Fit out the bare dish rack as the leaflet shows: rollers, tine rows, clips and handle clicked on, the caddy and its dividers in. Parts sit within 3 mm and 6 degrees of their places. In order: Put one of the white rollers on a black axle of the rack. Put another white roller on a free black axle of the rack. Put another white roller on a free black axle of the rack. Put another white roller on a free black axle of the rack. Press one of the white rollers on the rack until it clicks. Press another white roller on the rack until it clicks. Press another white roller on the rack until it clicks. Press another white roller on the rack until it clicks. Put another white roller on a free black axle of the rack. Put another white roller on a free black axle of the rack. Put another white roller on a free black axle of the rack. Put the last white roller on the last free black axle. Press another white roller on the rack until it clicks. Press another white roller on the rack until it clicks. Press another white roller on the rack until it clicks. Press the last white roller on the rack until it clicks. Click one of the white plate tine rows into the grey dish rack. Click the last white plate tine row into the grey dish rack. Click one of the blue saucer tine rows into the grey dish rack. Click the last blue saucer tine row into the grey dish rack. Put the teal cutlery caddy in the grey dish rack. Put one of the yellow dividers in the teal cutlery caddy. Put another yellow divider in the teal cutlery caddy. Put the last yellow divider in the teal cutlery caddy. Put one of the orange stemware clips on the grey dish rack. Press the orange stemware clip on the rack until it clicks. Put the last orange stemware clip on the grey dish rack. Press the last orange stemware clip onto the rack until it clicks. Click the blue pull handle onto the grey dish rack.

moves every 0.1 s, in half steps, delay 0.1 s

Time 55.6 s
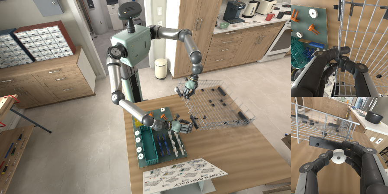C549 R555715365595529511521466408024t500476645i523514645m500518647r477519647e429676407 L562703421480595474595525519000t500496640i523513636m500488648r477503644e564622514

Rt500507498i500501500m500496499
hold
hold
R514498504499498502500
R524500504501496503500
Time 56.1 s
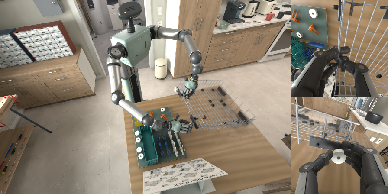C549 R555715365595529511521466408024t500476645i523515645m500518647r477519647e431675407 L562703421480595474595525519000t500496640i523513636m500488648r477503644e564622514

R527502507t500508498m500495499
R520504509i500499500
R518502510
R516502509
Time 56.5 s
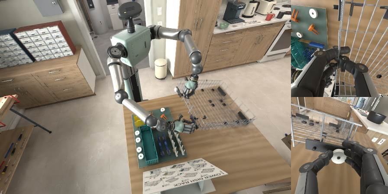C549 R561716365595529513523467409024t500476645i523515645m500518647r477519647e437674407 L562703421480595474595525520000t500496640i523513636m500488648r477503644e564623514

R513502510
Rt500507498i500501500
Rt500506498m500496498
Rt500506499m500496499
